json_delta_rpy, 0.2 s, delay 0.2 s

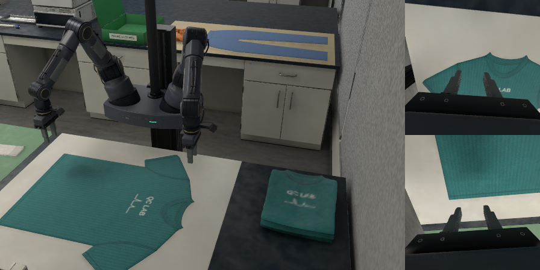R 502 -296 164, -1 0 -100, 100 0 -1, 47. L 501 357 179, -1 1 -100, 100 0 -1, 46. Base. Camera 1796 743 1128, -82 -22 -53, -26 97 0

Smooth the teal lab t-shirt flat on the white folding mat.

{"right": {"position": {"x": 0.8, "y": -0.3, "z": -30.9}}, "left": {"position": {"x": 1.5, "y": -8.0, "z": -34.9}, "rotation": {"roll": -0.2, "pitch": -0.2, "yaw": 0.0}}}
